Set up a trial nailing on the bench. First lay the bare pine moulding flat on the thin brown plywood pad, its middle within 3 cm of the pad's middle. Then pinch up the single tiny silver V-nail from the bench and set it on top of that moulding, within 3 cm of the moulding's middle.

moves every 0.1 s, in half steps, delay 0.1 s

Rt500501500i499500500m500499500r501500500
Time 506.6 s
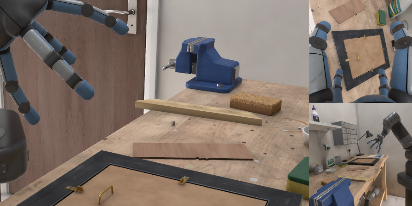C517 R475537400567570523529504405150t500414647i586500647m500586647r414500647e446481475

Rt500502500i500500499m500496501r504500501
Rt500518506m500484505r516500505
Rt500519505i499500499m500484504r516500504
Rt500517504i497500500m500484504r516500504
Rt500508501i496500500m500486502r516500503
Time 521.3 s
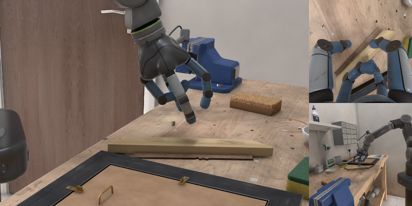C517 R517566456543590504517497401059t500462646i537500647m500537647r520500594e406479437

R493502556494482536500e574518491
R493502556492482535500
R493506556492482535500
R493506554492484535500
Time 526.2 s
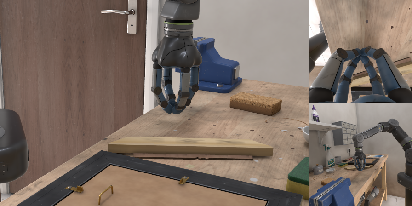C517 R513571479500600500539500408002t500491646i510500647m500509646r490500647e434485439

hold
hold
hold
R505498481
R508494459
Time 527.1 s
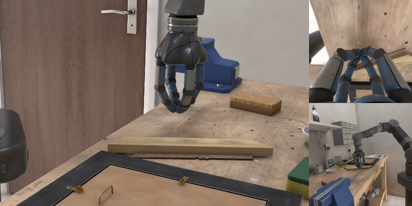C517 R515568469500600500539500408002t500491646i510500647m500509646r490500647e432486436

R519500402e494518472
R518504408e498520473
R514518425e502520476
R510528449e505518481
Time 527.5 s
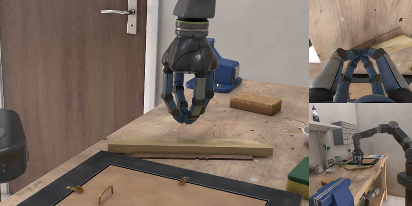C517 R519568451500600500539500408002t500491646i510500646m500509646r490500647e431489430

R506532475
R503526488
R500516498
hold
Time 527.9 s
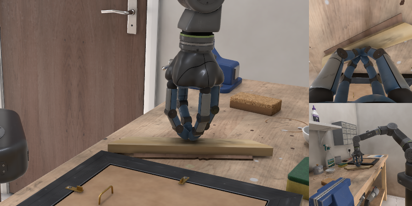C517 R520573444500600500539500408002t500491646i510500646m500509646r490500647e432492427

hold
hold
Rt500502499i496499498m499497499r504500498
R500498500t500499500i499500500m500499500r501500500
Ri501500500m500501500r499500500
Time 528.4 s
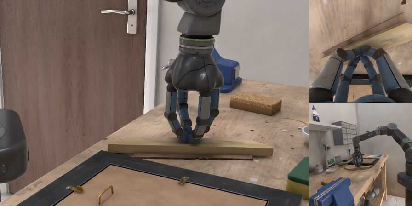C517 R520574444500600500539500408003t500491646i510500647m500510647r490500647e432492427

R500496500t500499500i502500500m500502500r498500500
R500496500t500498499i502500499m500503499r498500499
R500490500t500497500i503500500m500503500r497500500
R498474501t500491500i508500500m500508500r492500500
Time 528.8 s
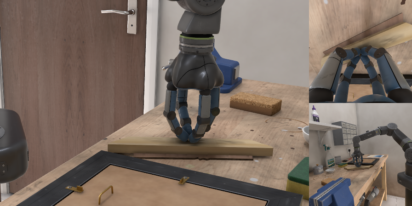C517 R520573444500600500539500408007t500489646i512500646m500512646r488500647e432492427

R496458501501500496500t500487500i513500500m500513500r487500500
R489448504503506486500t500483500i517500500m500517500r483500500e455470510
R483450502506510475500t500482500i519500500m500520500r481500500e427462512
R479456503508514467500t500484500i517500500m500517500r484500500
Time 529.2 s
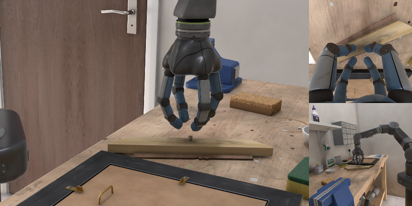C517 R519566444505600501537499407036t500474646i525500646m500525646r474500646e428490428

R479466503508516465500t500490500m500511500e404474498
R478470505511516463500e402490487
R478470505511516462500e400498487
R478470505511516462500
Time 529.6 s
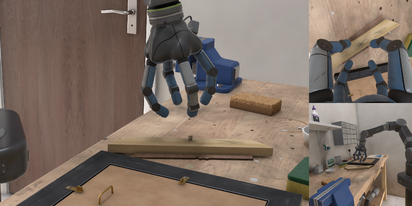C517 R516559445528596505527497404062t500461646i539500646m500538646r461500646e411484429

R478470505509516461500
R479472503509516463500
R479472503509516463500
R480472506509514463500
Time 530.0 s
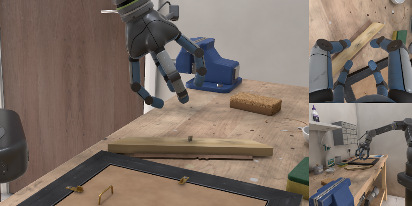C517 R513553446551586506516497401062t500461646i539500646m500539646r461500646e393484429

R480474506509514463500
R485478505507512471500
R487484503507508479500
R493490503503504488500
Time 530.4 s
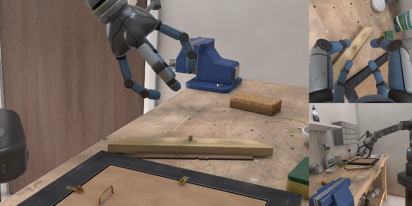C517 R510548447568573504507499400062t500461646i539500646m500539646r461500646e379486431

hold
hold
hold
hold
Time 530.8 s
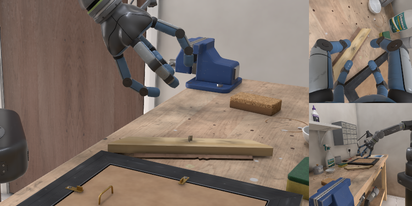C517 R509547447571571504506500400062t500461646i539500646m500539646r461500646e376486433

hold
hold
hold
hold
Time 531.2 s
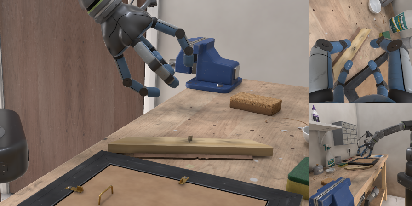C517 R509547447570571504506500400062t500461646i539500646m500539646r461500646e376486432

hold
hold
hold
hold
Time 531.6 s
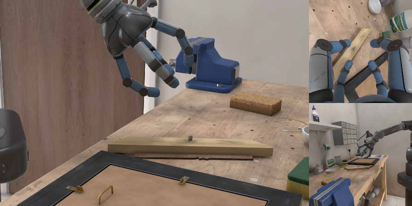C517 R509547447570571504506500400062t500461646i539500646m500539646r461500646e376486432

done
